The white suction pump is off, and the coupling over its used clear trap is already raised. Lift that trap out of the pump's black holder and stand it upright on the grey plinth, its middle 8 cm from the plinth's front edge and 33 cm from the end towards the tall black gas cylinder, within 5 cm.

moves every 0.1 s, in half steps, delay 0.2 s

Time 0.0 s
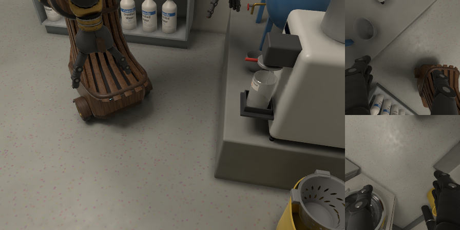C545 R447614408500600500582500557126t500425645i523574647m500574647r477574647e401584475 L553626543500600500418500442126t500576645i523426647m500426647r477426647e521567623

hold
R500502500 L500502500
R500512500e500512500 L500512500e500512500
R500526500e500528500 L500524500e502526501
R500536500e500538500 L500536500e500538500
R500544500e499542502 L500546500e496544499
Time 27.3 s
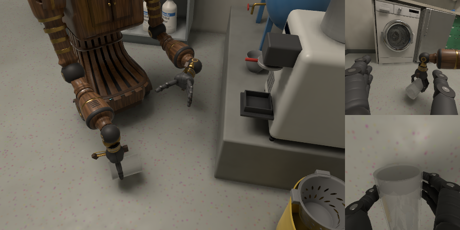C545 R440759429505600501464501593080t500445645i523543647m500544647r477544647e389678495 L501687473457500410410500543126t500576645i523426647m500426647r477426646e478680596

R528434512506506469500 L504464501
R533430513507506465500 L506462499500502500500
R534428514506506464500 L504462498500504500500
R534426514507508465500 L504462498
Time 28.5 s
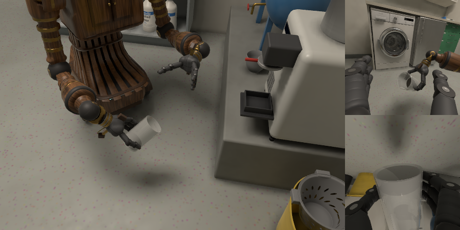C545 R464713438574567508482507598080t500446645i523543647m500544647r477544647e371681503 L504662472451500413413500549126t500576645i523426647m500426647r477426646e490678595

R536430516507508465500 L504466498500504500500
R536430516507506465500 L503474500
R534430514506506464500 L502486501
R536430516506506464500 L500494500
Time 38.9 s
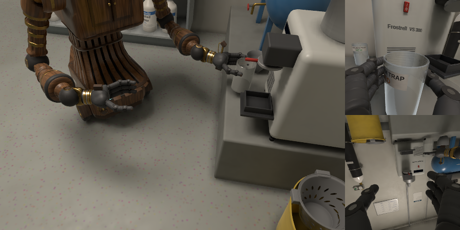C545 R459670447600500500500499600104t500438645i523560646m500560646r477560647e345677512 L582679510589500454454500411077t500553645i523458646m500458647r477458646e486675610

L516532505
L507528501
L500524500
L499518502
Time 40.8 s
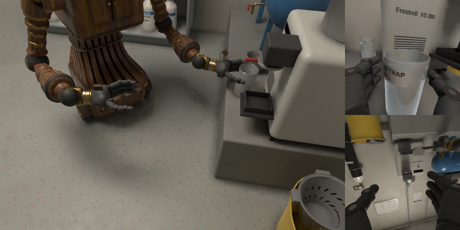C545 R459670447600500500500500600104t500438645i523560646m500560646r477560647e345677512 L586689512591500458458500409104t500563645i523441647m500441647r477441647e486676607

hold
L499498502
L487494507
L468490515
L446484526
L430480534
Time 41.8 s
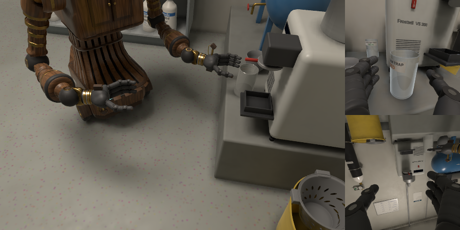C545 R459670447600500500500499600104t500438645i523560646m500560646r477560647e345677512 L565683521591500458458500409103t500562645i523441647m500441647r477441647e470672619

L480494509
hold
hold
L500500500
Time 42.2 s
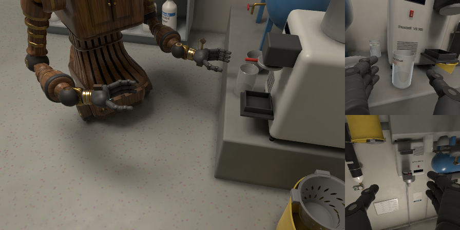C545 R459670447600500500500499600104t500438645i523560646m500560646r477560647e345677512 L560681524591500458458500409103t500562645i523441647m500441647r477441647e464671622

hold
hold
hold
hold
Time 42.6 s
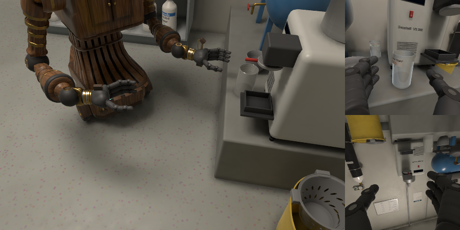C545 R459670447600500500500499600104t500438645i523560646m500560646r477560647e345677512 L560681524591500458458500409103t500562645i523441647m500441647r477441647e464671622

hold
hold
hold
hold
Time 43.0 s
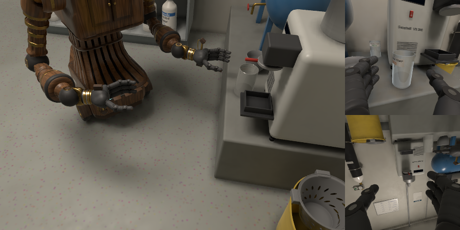C545 R459670447600500500500499600104t500438645i523560646m500560646r477560647e345677512 L560681524591500458458500409103t500562645i523441647m500441647r477441647e464671622

done
